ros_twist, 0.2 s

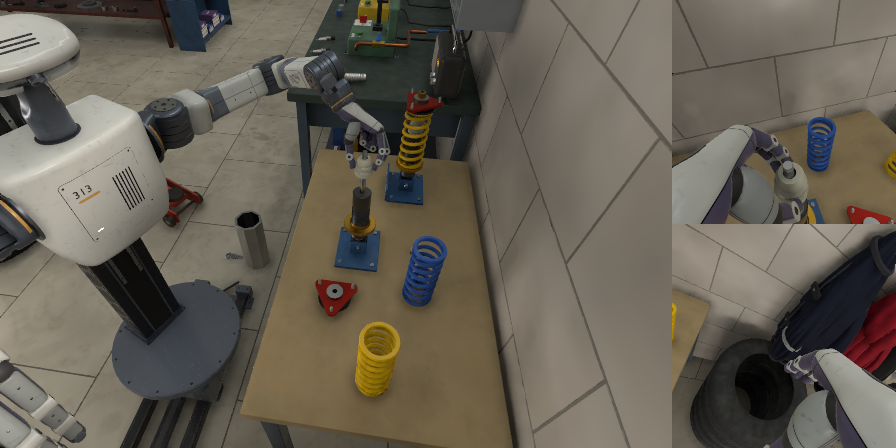R 546 -302 494, 0 0 -100, 100 0 0, 96, tips 15 -12 123, 21 106 124, 4 106 125, -13 107 122, -28 104 102. L 537 374 308, 22 -45 -87, -89 -45 1, 35, tips 15 -21 124, 24 -71 126, 7 -71 125, -10 -43 56, -22 -41 51. Base. Camera 838 -258 840, -35 59 -73, 86 52 0

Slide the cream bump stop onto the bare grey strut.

right_twist: {linear: {x: 0.000, y: 0.000, z: 0.000}, angular: {x: 0.00, y: 0.00, z: 0.00}}
right_gripper: {position: 0.096}
right_thumb: {thumb_x: 0.000, thumb_y: 0.000, thumb_z: 0.000}
right_index: {index_x: 0.000, index_y: 0.000, index_z: 0.000}
right_middle: {middle_x: 0.000, middle_y: 0.000, middle_z: 0.000}
right_ring: {ring_x: 0.000, ring_y: 0.000, ring_z: 0.000}
right_little: {little_x: 0.000, little_y: 0.000, little_z: 0.000}
left_twist: {linear: {x: 0.001, y: -0.001, z: -0.146}, angular: {x: 0.00, y: 0.00, z: 0.00}}
left_gripper: {position: 0.021}
left_thumb: {thumb_x: 0.000, thumb_y: 0.000, thumb_z: 0.000}
left_index: {index_x: 0.000, index_y: 0.000, index_z: 0.000}
left_middle: {middle_x: 0.000, middle_y: 0.000, middle_z: 0.000}
left_ring: {ring_x: 0.000, ring_y: 0.000, ring_z: 0.000}
left_little: {little_x: 0.000, little_y: 0.000, little_z: 0.000}
cmd_vel: {linear: {x: 0.000, y: 0.000}, angular: {z: 0.00}}
